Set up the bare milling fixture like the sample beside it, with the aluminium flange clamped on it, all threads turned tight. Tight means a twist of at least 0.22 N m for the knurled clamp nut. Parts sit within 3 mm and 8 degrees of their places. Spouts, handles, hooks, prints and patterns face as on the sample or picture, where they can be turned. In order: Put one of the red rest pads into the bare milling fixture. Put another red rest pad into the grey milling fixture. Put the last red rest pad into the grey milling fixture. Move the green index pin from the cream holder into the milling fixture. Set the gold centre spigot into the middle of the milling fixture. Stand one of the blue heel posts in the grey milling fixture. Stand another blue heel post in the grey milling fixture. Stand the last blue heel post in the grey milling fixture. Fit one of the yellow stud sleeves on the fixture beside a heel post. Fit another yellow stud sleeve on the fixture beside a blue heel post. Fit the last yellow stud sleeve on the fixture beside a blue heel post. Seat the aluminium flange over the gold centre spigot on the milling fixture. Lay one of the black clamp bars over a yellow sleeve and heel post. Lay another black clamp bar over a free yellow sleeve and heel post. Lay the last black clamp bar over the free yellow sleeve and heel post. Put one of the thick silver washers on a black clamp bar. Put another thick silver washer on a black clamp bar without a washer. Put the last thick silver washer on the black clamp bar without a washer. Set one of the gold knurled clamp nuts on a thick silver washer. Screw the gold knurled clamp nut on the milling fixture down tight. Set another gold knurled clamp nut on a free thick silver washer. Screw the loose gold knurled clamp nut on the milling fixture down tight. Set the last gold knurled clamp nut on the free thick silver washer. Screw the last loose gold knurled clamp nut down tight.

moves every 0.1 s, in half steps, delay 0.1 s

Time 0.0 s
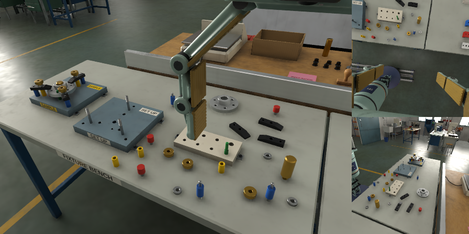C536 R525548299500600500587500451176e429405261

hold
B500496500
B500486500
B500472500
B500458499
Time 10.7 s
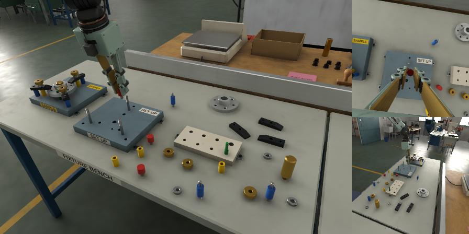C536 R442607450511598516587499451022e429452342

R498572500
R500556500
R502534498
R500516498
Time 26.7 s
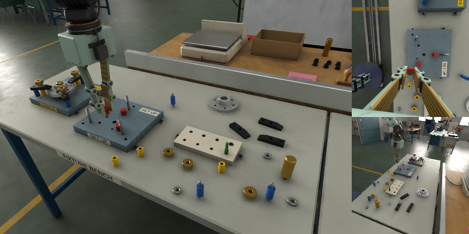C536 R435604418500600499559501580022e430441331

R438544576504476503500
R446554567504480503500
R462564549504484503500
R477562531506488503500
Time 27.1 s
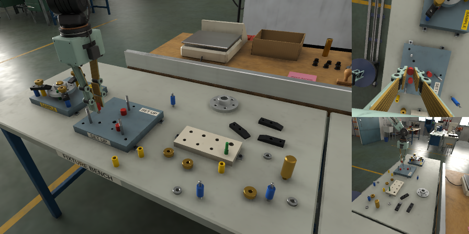C536 R423611433501600498545502589022e423453343

R492550513
R498532502504498501500
R500516498
R500506500
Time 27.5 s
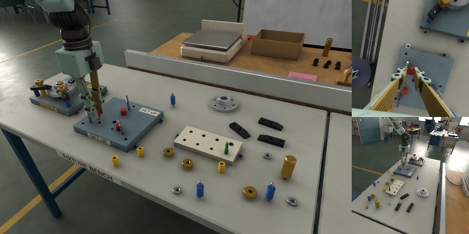C536 R420622438500600500540500592022e421460348

R502502500
hold
hold
hold
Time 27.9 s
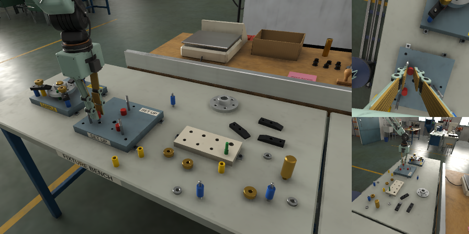C536 R420623438500600500540500592022e421460349

R500504498
R500510498
R498516498
R500520498
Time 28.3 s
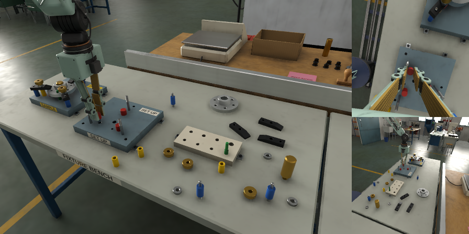C536 R420624437500600500540500592022e421461349

R500522498
R500524500
R498522500
R500520500
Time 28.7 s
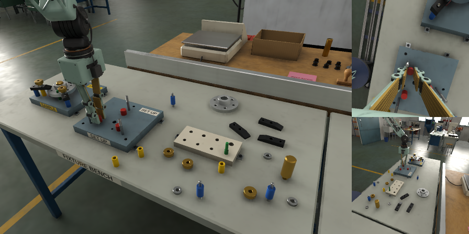C536 R420628437500600500540500592022e421462350

hold
hold
R500504500
R500500500500498500510
hold
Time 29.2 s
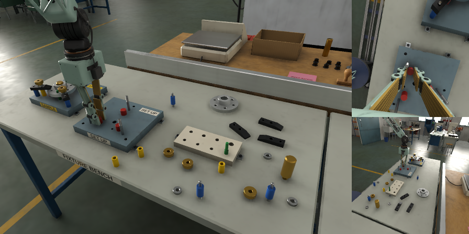C536 R420629437500600500540500592022e421464351

hold
hold
R500496500
R500484498
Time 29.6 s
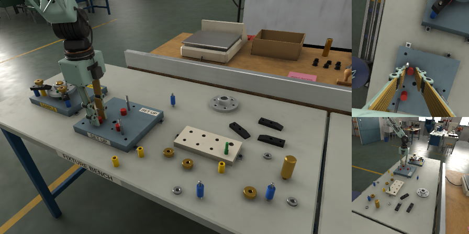C536 R420629437500600500539500592033e421464351

R502468498500502502500
R515448494
R530436488500504500500
R554432478500506500500
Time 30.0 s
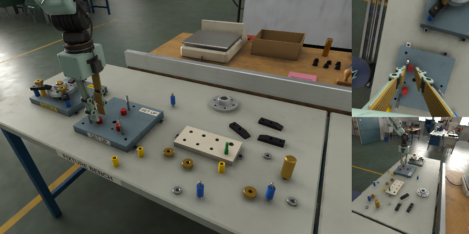C536 R422621437500600500540500592033e422460348

R573438470500508500500
R592452467498508500500
R597462462498508500500
R603472461498508500500
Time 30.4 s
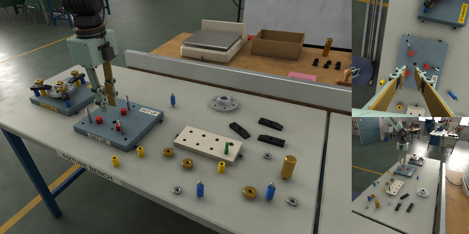C536 R437609430500600501545499589033e430450340

R605478459498508500500
R605482461498510500500
R605488461496510497493
R605492459498508498500
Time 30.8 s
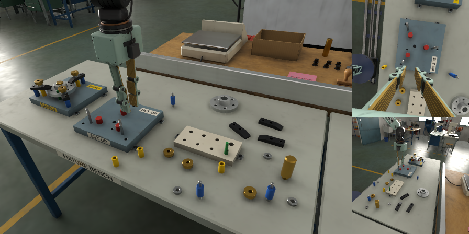C536 R458605422499600501551500586033e442444333

R605496459498508498500
R605500457498510498500
R605500461498510498500
R605504459498508498500
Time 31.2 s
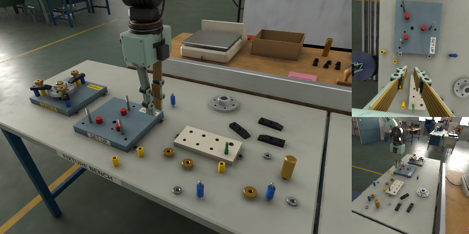C536 R480604413499600501556500583025e454442328

R605504459498508498500
R605508459498510498500
R605510459499510496500
R605514459499510496500
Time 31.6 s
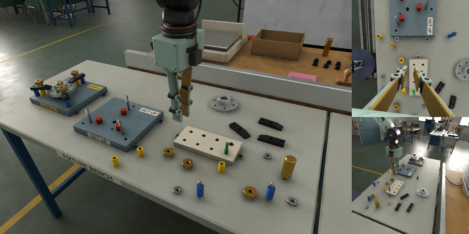C536 R501605405498600501561500579025e466442324

R603518459498508498500
R601522460498508498500
R597528462498508498500
R581530470499508496500
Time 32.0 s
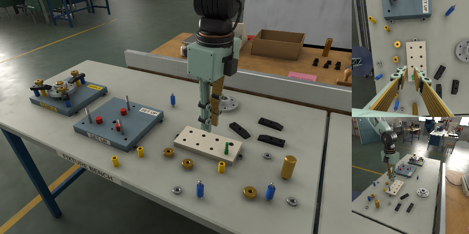C536 R522609396498600500566501575025e479444320

R564534477501506496500
R536532487
R513526496
R500514502
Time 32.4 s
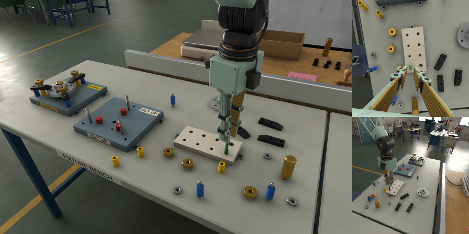C536 R533616391498600501568501573025e488448320

R500506502
hold
hold
hold
hold
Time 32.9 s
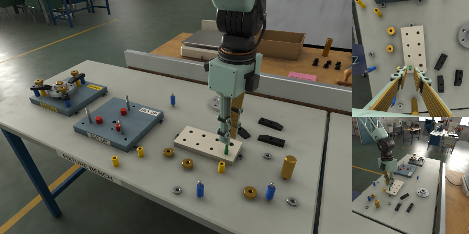C536 R533617392500600500568500573025e488449321

hold
R498500500
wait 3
R500510500
R500520500
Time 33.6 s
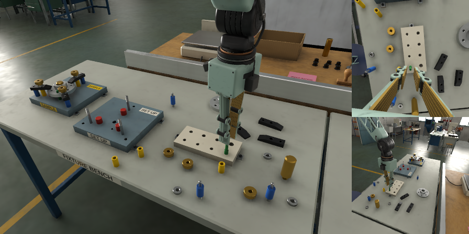C536 R533617392500600500568500573025e488449321

R500534500
R500538500
R500534500
R500520500
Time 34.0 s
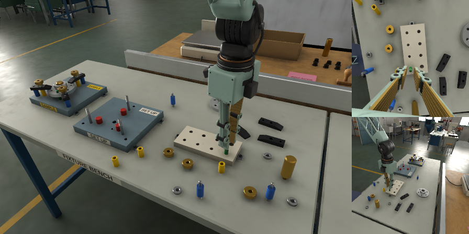C536 R533623392500600500568500573025e490452323

R498508500
hold
hold
R500500500498502500474
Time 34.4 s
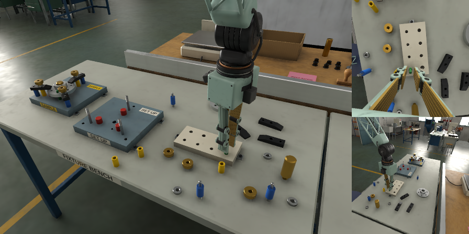C536 R533626392500600500568500573025e490454324

hold
R500500500500500500500
hold
hold
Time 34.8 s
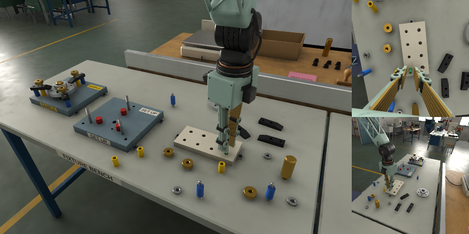C536 R533626392500600500569500572025e490454325

hold
hold
hold
hold
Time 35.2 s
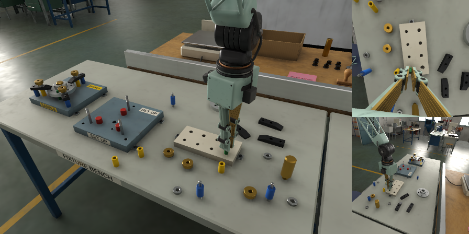C536 R533625392500600500569500573008e490454324

hold
R500486500
R498468502
R483448506
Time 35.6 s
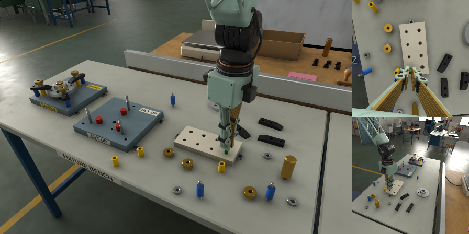C536 R533624392500600500569500573008e490454324

R466440511
R438440521
R417446528
R402456534
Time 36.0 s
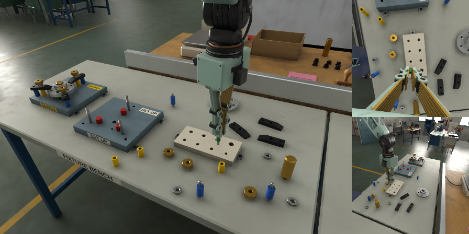C536 R524612395500600501569499573008e483446321

R398464535498502502500
R395470537
R395474537
R395474537
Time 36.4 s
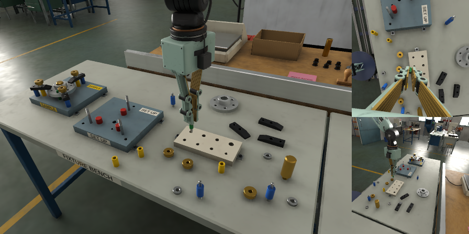C536 R503605402501600499570500572008e469441322

R395478537
R395482537502502502500
R393484537
R392486537
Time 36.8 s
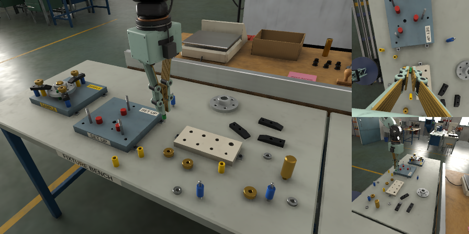C536 R482601410501600500570499571008e457439324

R393488537
R393492537
R393494537
R393498537501502504500
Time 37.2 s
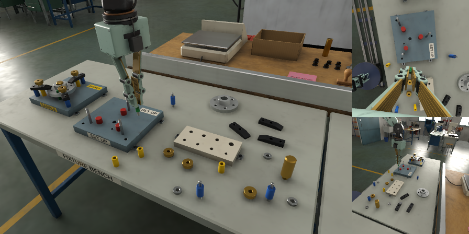C536 R460598418501600500570499571008e444439327

R393502537
R404510532
R417520528
R449540519
